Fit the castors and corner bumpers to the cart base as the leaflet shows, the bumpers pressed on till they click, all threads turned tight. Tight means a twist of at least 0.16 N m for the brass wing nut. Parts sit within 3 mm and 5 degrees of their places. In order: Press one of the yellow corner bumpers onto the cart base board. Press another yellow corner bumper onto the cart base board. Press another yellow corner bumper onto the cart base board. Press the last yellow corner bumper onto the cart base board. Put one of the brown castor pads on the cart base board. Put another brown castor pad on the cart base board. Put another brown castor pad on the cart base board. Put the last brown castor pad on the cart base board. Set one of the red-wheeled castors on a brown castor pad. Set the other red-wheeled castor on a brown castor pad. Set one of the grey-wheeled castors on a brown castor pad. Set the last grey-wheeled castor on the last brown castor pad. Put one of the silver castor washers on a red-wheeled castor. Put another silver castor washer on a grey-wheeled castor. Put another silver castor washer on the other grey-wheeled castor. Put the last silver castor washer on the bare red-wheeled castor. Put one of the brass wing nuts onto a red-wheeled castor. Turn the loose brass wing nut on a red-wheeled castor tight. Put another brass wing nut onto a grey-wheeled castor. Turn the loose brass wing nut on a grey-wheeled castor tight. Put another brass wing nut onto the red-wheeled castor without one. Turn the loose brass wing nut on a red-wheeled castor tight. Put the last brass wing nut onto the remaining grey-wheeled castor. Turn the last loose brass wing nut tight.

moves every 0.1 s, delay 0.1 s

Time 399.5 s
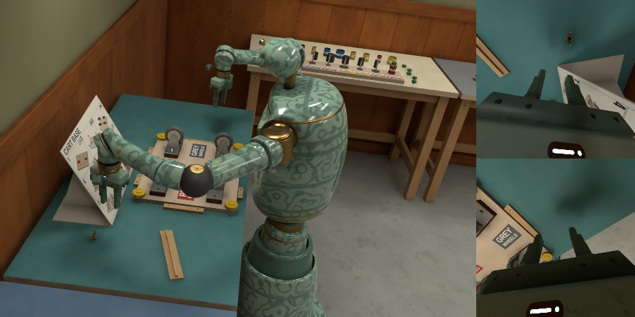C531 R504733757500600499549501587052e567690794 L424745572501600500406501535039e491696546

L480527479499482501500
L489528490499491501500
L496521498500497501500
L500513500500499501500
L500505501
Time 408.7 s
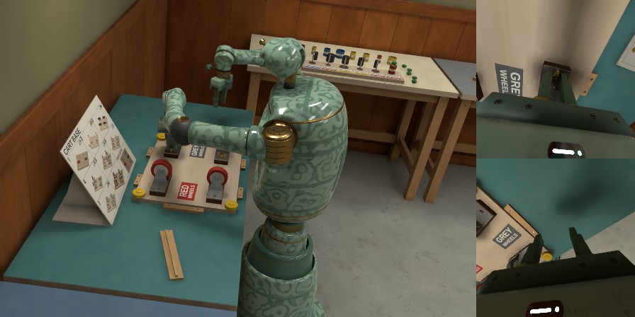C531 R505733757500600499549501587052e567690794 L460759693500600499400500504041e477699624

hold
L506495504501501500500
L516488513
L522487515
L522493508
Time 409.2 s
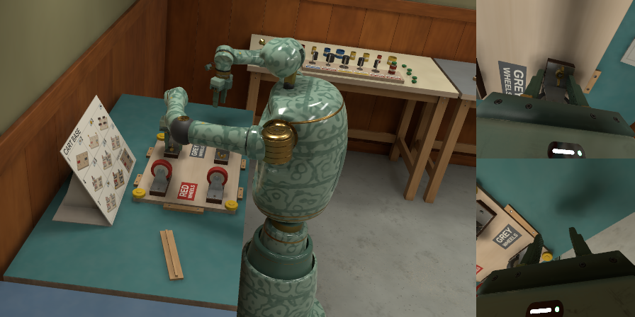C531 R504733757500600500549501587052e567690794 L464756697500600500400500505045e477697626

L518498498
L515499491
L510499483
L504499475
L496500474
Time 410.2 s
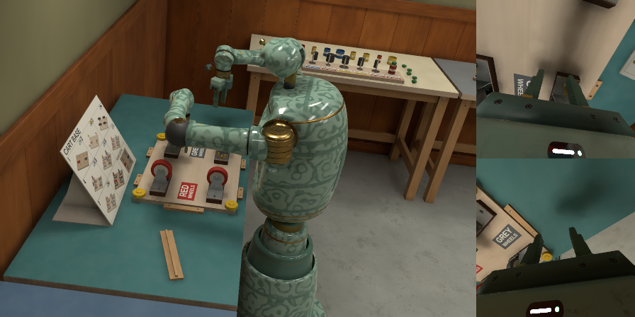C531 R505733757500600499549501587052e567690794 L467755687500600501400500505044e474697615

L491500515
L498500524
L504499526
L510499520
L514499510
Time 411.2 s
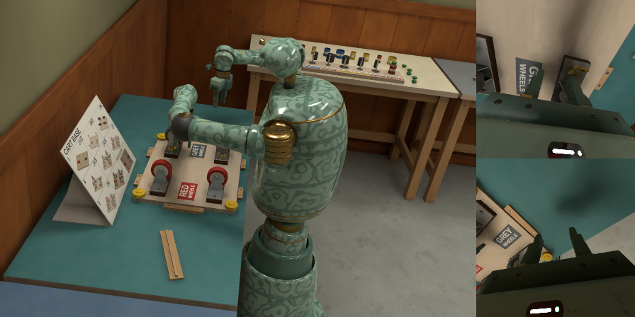C531 R505733757500600499549501587052e567690794 L472755696500600500400500505045e476696623

L496500474
L491500480
L487499489
L484500496
L483500502
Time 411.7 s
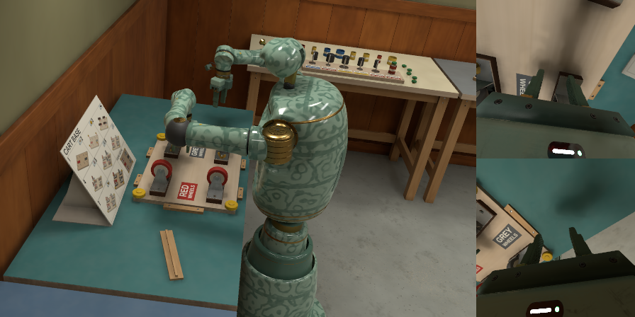C531 R505733757500600499549501587052e567690794 L468755687500600501400500505044e474697615

L484500507
L490500515
L498500524
L505499526
L510499520
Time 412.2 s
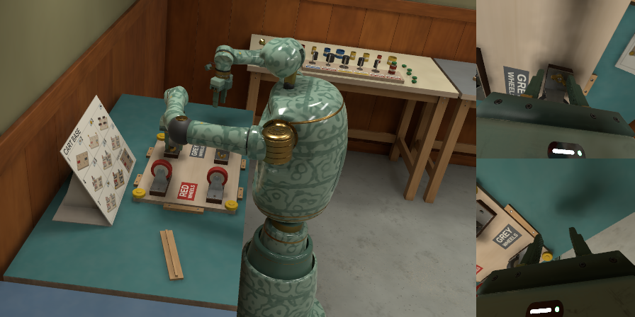C531 R504733757500600500549501587052e567690794 L463755694500600500400500505045e477697625

L514499511
L517499503
L518499497
L516499491
L510499483
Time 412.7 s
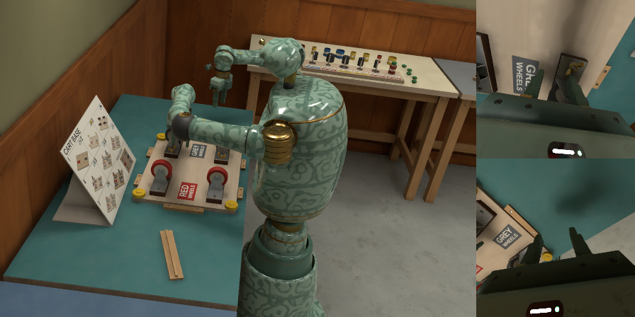C531 R504733757500600499549501587052e567690794 L470755697500600500400500505045e477696625

L503500475
L496500474
L491500480
L487499489
L484500497
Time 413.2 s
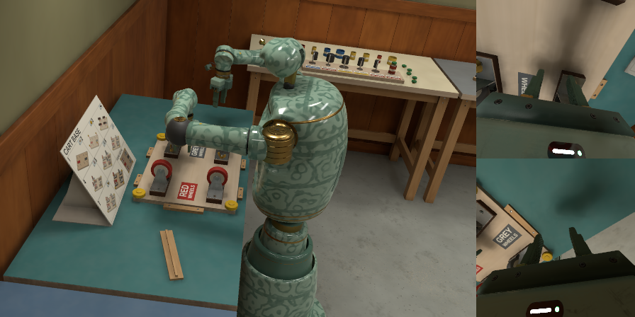C531 R504733757500600499549501587052e567690794 L470755688500600501400500505045e474696616

L483500502
L485500507
L490500515
L498500525
L504499526
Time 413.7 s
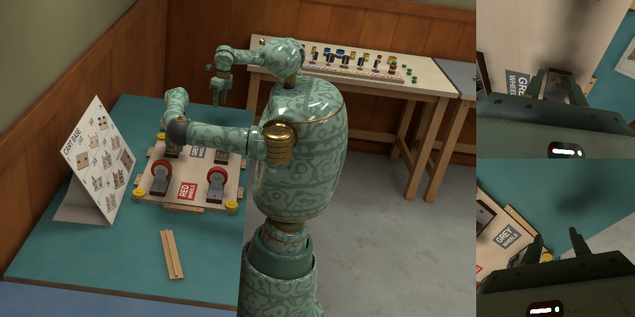C531 R504733757500600500549501587052e567690794 L463755690500600500400500505044e475697619

L510499520
L514499510
L518499503
L518499497
L516499492
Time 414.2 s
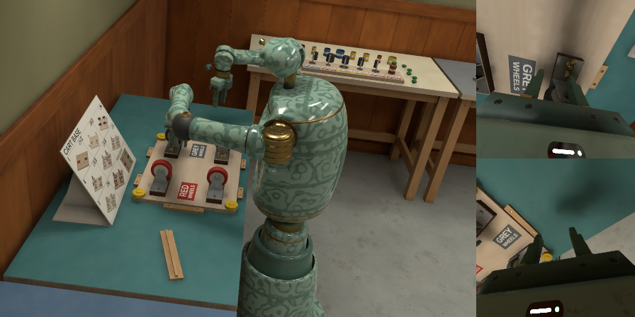C531 R504733757500600500549501587052e567690794 L467755698500600500400500505045e477696627

L510499484
L503500475
L496500474
L491499480
L491499489
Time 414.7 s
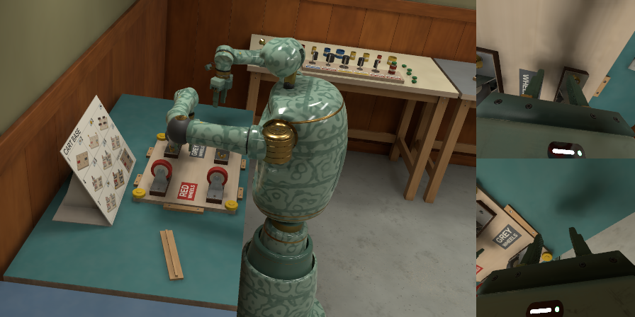C531 R504733757500600499549501587052e567690794 L471755688500600501400500505045e474696615

hold
hold
hold
L499495499
L498492500
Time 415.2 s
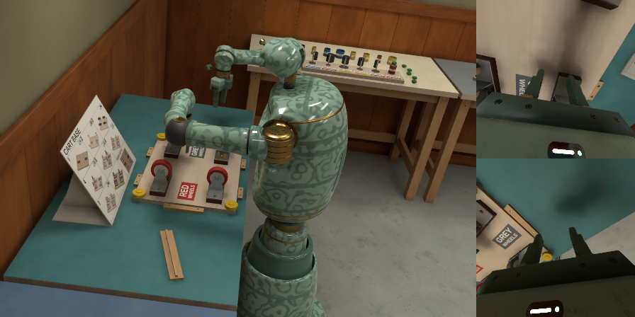C531 R504733757500600499549501587052e567690794 L469755687500600500400500505045e474696615

L493492504
L488496510
L482500515
L481504516
L487509510
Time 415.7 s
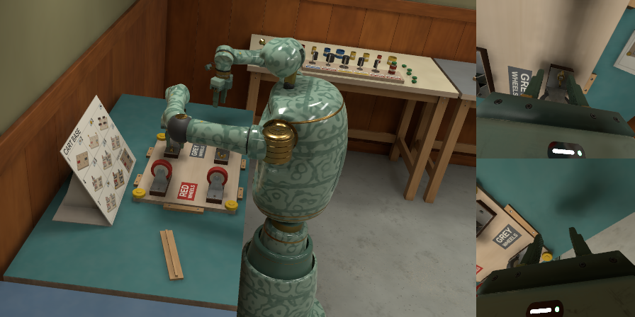C531 R504733757500600500549501587052e567690794 L463753691500600500400500505045e475695619

L495512504
L499511500
L501508500500500500460
L501503500500500500460
L501501500500500500466
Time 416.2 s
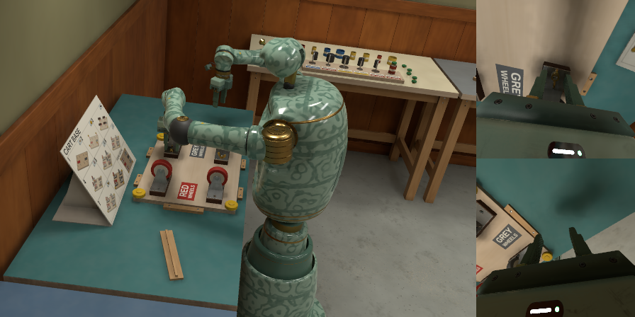C531 R504733757500600499549501587052e567690794 L460758693500600500400501505015e476699623

hold
L500499500500504500500
L500499500501521500500
L500499500501540501500
L500499500501549501500
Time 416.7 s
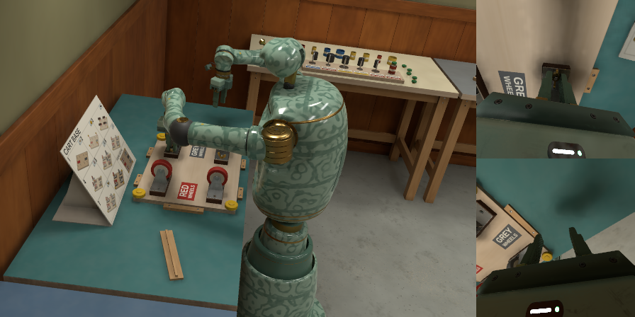C531 R504733757500600499549501587052e567690794 L460758693501600500403501526015e476700623

L500499500501551501500
L500499500501551500500
L500499500501552500500
L500499500501551501500
L500499500501551501500
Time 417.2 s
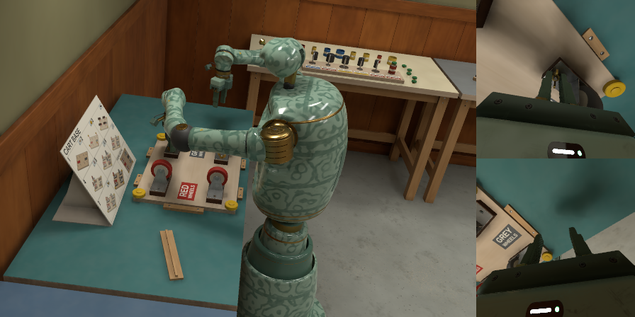C531 R504733757500600499549501587052e567690794 L460758693501600500463501593015e477705623

L500499500501552501500
L500499500501551500500
L501499500501551500500
L500499499501548500500
L500499499501531500500
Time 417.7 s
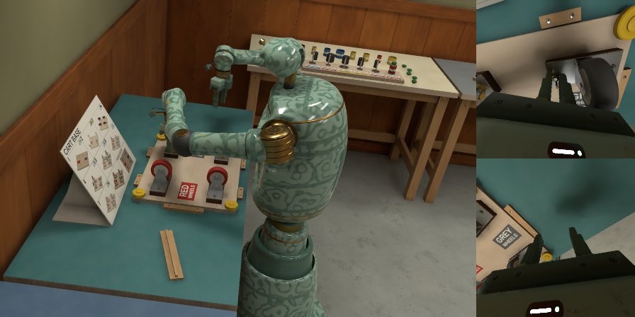C531 R504733757500600499549501587052e567690794 L460758693500600500552500585014e479710623

L500499499500514500500
hold
hold
L500499500500504500519
hold
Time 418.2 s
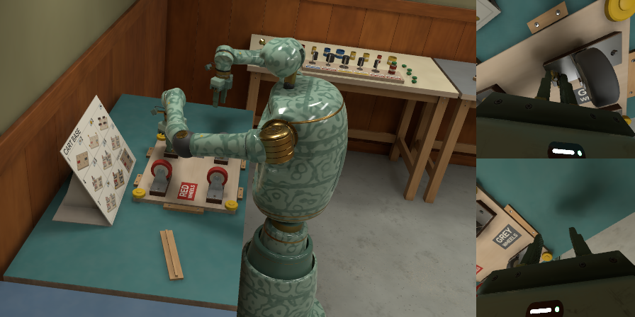C531 R504733757500600499549501587052e567690794 L460758693500600500566500576036e479711624

hold
hold
hold
hold
L501485499
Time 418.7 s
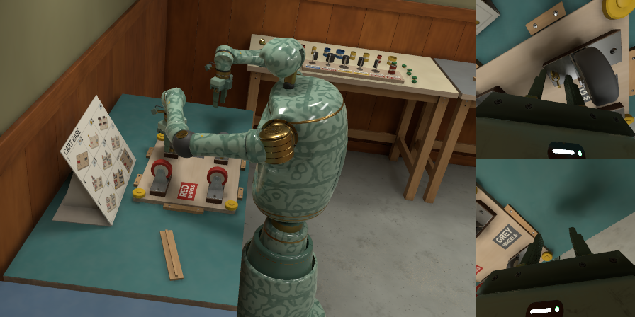C531 R504733757500600499549501587052e567690794 L460758693500600500567500574036e479711624

L501469499
L500459499
L500458495
L501464483
L502474469500499500510
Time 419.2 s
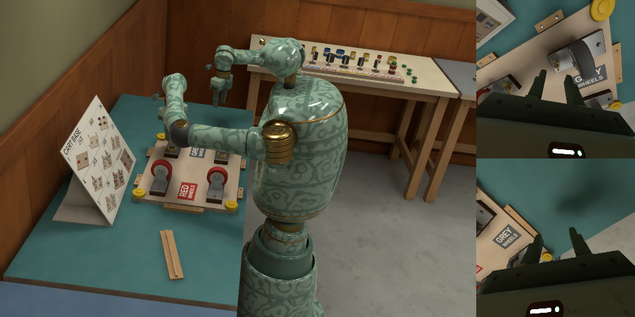C531 R504733757500600499549501587052e567690794 L460741691500600500567500574036e477701623

L502485452500497500500
L502492440500496500514
L503497434499496499500
L504498432499497499512
L504498432499497499500
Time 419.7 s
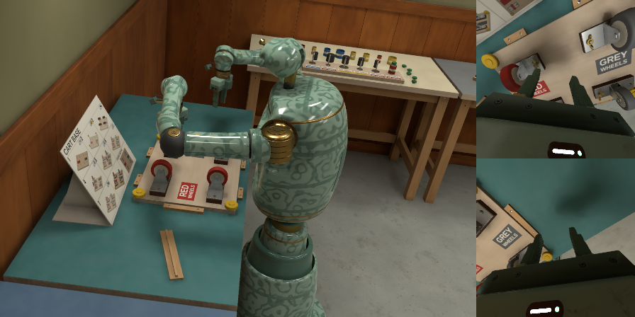C531 R504733757500600499549501587052e567690794 L462735663500600501563500577070e472696597

L504498432499496499510
L504499432499496499500
L504499432499496500500
L504499432499497500500
L504499432499497499500
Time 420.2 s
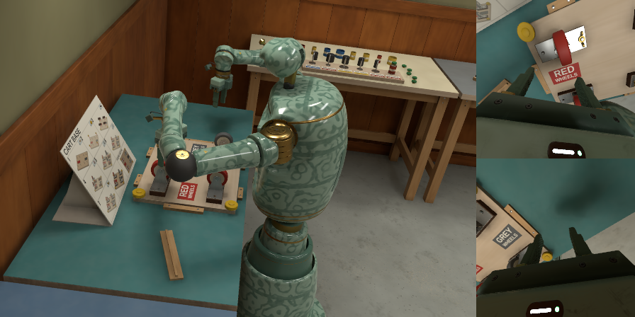C531 R504733757500600499549501587052e567690794 L465734628499600501558500581080e480695562

L503498432499496499500
L503498435499496500500
L503499445499497500500
L503499458
L501500473499499499500
